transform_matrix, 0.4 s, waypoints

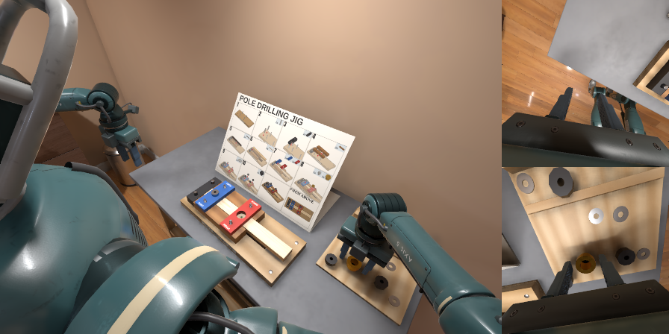R 415 -394 34, 0 1 -100, -25 -97 -1, 49. L 364 305 142, -1 0 -100, 1 -100 0, 47. Base. Camera 35 -318 618, 65 37 -66, 48 -88 -2
right matrix: 0.968 -0.249 -0.004 0.415 -0.249 -0.968 0.007 -0.394 -0.006 -0.005 -1.000 0.034; gripper: 0.049
left matrix: 1.000 0.007 -0.007 0.364 0.007 -1.000 0.004 0.305 -0.007 -0.004 -1.000 0.142; gripper: 0.047
base: 0.000 0.000 0.000

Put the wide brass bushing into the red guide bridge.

right matrix: 0.969 -0.246 -0.002 0.415 -0.246 -0.969 0.003 -0.394 -0.002 -0.002 -1.000 0.034; gripper: 0.000
left matrix: 1.000 0.007 -0.007 0.364 0.007 -1.000 0.007 0.306 -0.007 -0.007 -1.000 0.143
